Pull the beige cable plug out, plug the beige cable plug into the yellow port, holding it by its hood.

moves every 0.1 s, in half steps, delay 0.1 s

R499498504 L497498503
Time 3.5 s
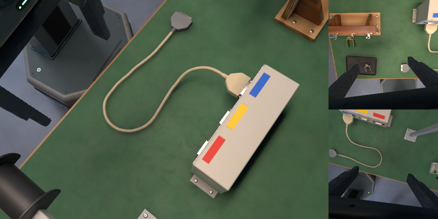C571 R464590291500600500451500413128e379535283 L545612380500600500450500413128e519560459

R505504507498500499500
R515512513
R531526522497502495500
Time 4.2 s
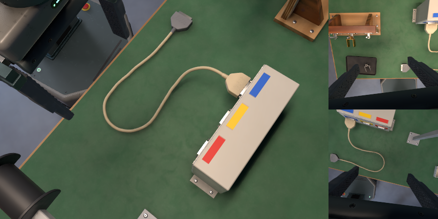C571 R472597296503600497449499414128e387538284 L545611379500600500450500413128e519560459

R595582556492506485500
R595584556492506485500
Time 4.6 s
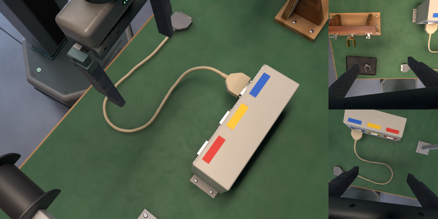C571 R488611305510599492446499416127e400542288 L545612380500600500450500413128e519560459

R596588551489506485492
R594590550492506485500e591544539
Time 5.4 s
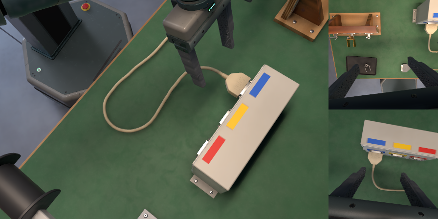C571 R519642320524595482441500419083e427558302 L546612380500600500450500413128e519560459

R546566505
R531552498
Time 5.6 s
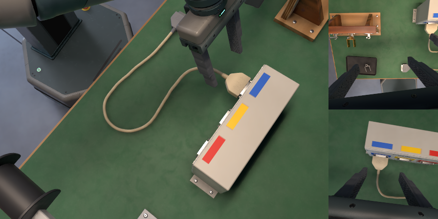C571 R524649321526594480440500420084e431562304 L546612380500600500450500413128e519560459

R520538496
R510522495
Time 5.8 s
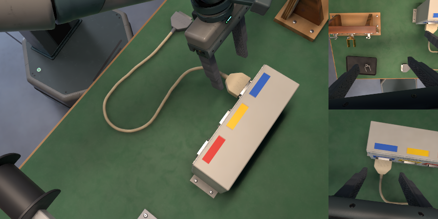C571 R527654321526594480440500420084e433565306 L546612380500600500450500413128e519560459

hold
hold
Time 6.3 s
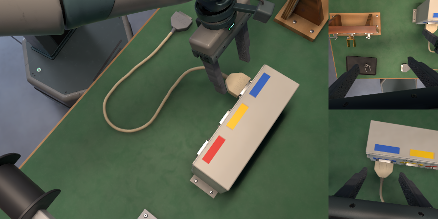C571 R528656320527594480440500420084e433566306 L546612380500600500451500413128e519560459

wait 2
R496496502
hold
R496496502
hold
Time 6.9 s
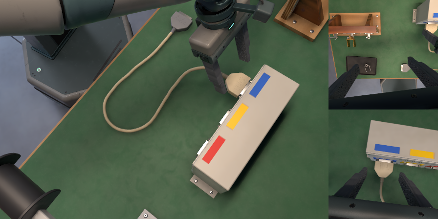C571 R528656320527594480440500420084e433566306 L546612380500600500450500413128e519560459

hold
R504512495
R512530489
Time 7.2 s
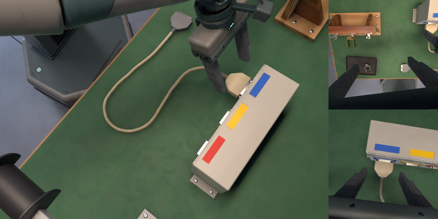C571 R528656320527594480440500420084e433566306 L546612380500600500450500413128e519560459

R520548486
R523554483
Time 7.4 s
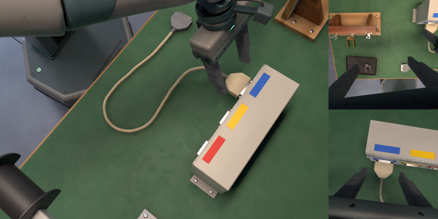C571 R529659319527594480440500420084e434569307 L545611380500600500450500413128e519560459

R517550486
R512536489
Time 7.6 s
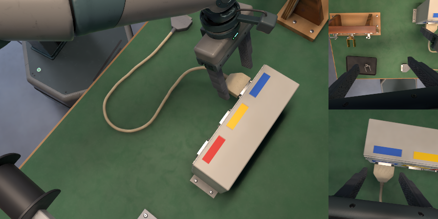C571 R531663318527594480440500420084e436572308 L546612380500600500450500413128e519560459

R504520495
hold
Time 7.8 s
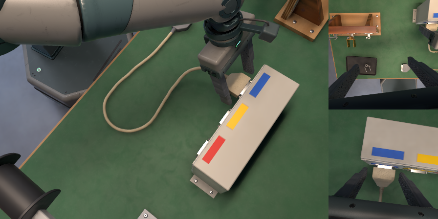C571 R533667317527594480440500420084e436574309 L546612380500600500450500413128e519560459

hold
R498498499498500499460
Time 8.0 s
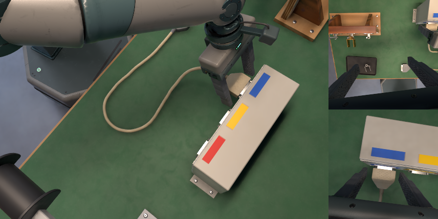C571 R533667317527594480440500420084e437574309 L546612380500600500450500413128e519560459

R498498499498500499460
R497498500500500500460
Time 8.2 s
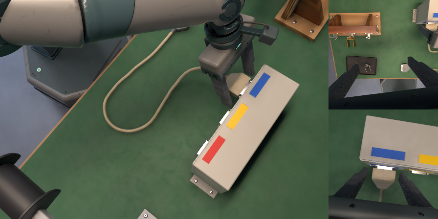C571 R533667317527594479440500420060e436574309 L546612380500600500450500413128e519560459

R499498502500500500490
R499498502500500500490
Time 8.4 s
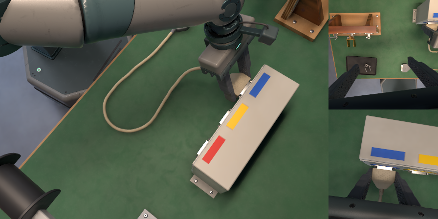C571 R533667317527594479440500420054e436574309 L546612380500600500450500413128e519560459

R499498502500500500490
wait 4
R492496506
R488496511
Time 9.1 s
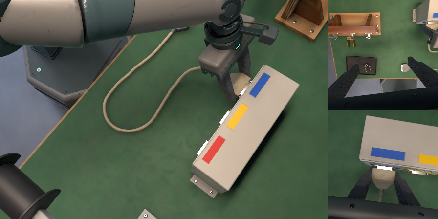C571 R533667317527594479440500420054e436574309 L546612380500600500450500413128e519560459

R483494514
R480494517
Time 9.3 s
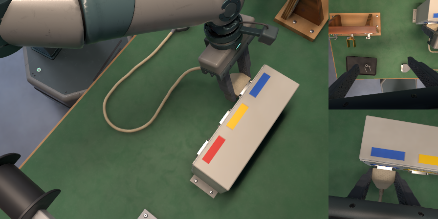C571 R533667317528594479440500420054e436574308 L546612379500600500450500413128e519560459

R475494520
R472494523 L493494505
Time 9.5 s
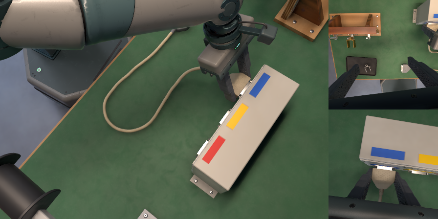C571 R533667317528594479440500420054e436573308 L546612379500600500451500413128e519560460

hold
R477494517
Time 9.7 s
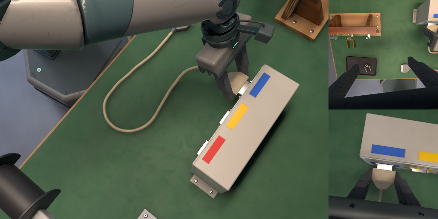C571 R530667320527594479440500420054e435573307 L546612380500600500450500413128e519559460

hold
R501502498
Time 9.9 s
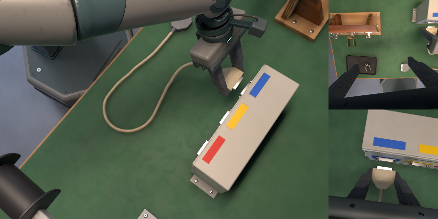C571 R528666320527594479440500420054e435573307 L545611380500600500450500413128e518560460

L501502498
hold
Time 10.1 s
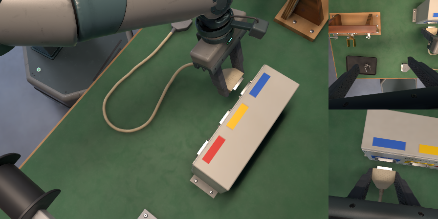C571 R529667320527594479440500420054e435573307 L546612380500600500451500413128e518560459

L496496502
L495496503
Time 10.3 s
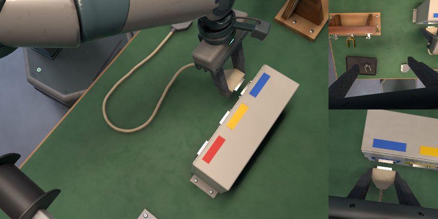C571 R529667320527594479440500420054e435573307 L546612380500600500450500413128e519560459

hold
R494498498
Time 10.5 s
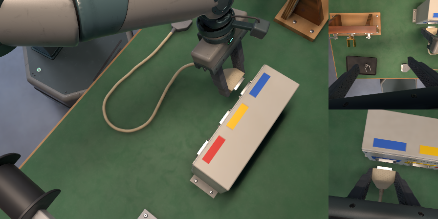C571 R529667320527594479440500420054e435573307 L545611380500600500450500413128e519560459

R477498478
R457498455
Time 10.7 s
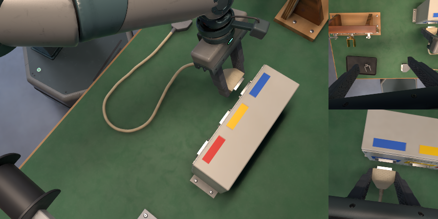C571 R528667319527594479440500420054e434573307 L546612380500600500450500413128e519560459

R440496429
R432498420
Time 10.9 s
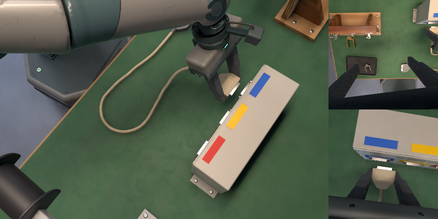C571 R524667314527594479440500420054e430572302 L546612380500600500450500413128e519560460

R445498426
R465498440e465498473
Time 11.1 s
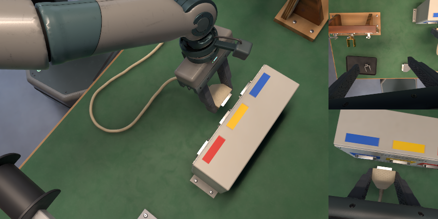C571 R519667307527594479440500420054e424572297 L545612380500600500450500413128e519560460

R486498464
R499498480 L500498503
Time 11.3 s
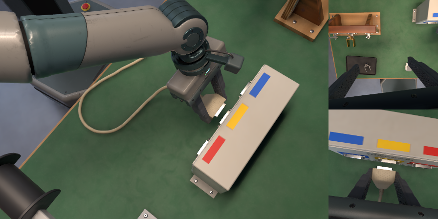C571 R517667303527594480440500420054e422571296 L545612380500600500450500413128e519560459

hold
R501498498
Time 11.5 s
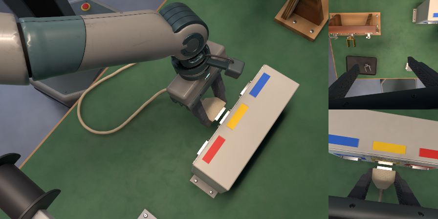C571 R518667302527594480440500420054e422571296 L546612380500600500451500413128e519560459

hold
hold
hold
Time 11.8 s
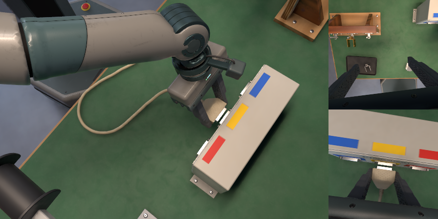C571 R518667302527594479440500420054e422571296 L546611380500600500450500413128e519560459

hold
R500498500
R503498497
R504498495
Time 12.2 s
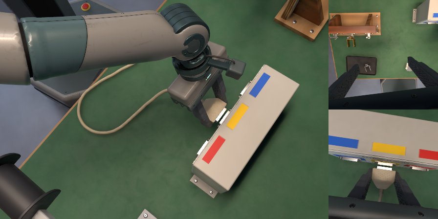C571 R518667301527594479440500420054e423571296 L546611380500600500450500413128e519560459

R508498494
R512496492
